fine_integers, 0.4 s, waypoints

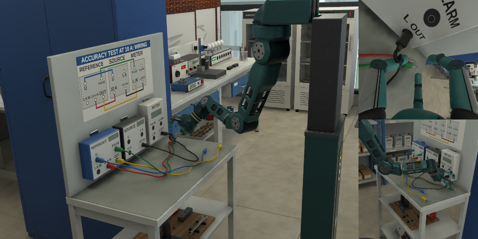R 605 -242 862, 79 -29 -54, -4 -91 42, 50, tips 0 -33 152, 29 17 153, -29 17 153. Base. Camera -275 1485 1535, 42 -86 -30, -90 -43 -5
60481,-24174,86234,24424,2171,12112,5034,0,-3334,15248,2913,1681,15254,-2896,1672,15256,0,0,0

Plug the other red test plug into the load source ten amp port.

57108,-23958,87590,24507,2113,12075,5539,0,-3686,15241,3043,1741,15252,-3015,1754,15254,-2,0,-1
